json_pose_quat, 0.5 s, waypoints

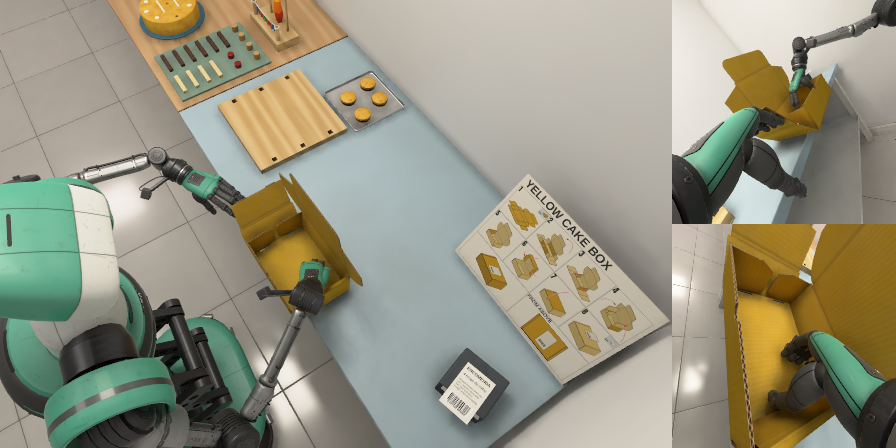R 484 -33 777, 1 0 -100, 53 85 1, 58, tips 15 11 124, 21 84 125, 4 84 125, -13 86 122, -27 84 111. L 370 252 830, 31 -46 -83, -47 69 -56, 96, tips 15 12 123, 21 -103 125, 3 -107 125, -13 -107 122, -28 -102 104. Base. Camera 330 -482 1965, 22 43 -88, 88 -47 -1
{"right": {"position": [0.484, -0.033, 0.777], "rotation": [0.005, 0.274, 0.962, 0.003], "gripper": 0.058, "thumb": [0.015, 0.011, 0.124], "index": [0.021, 0.084, 0.125], "middle": [0.004, 0.084, 0.125], "ring": [-0.013, 0.086, 0.122], "little": [-0.027, 0.084, 0.111]}, "left": {"position": [0.370, 0.252, 0.830], "rotation": [0.083, -0.280, 0.915, -0.278], "gripper": 0.096, "thumb": [0.015, 0.012, 0.123], "index": [0.021, -0.103, 0.125], "middle": [0.003, -0.107, 0.125], "ring": [-0.013, -0.107, 0.122], "little": [-0.028, -0.102, 0.104]}, "base": [0.000, 0.000, 0.000]}

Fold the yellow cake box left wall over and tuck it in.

{"right": {"position": [0.482, -0.035, 0.764], "rotation": [0.000, 0.272, 0.962, -0.003], "gripper": 0.060, "thumb": [0.015, 0.010, 0.125], "index": [0.021, 0.085, 0.126], "middle": [0.004, 0.085, 0.125], "little": [-0.028, 0.088, 0.108]}, "left": {"position": [0.409, 0.213, 0.867], "rotation": [0.026, -0.117, 0.963, -0.241], "index": [0.021, -0.109, 0.123], "little": [-0.029, -0.105, 0.102]}}
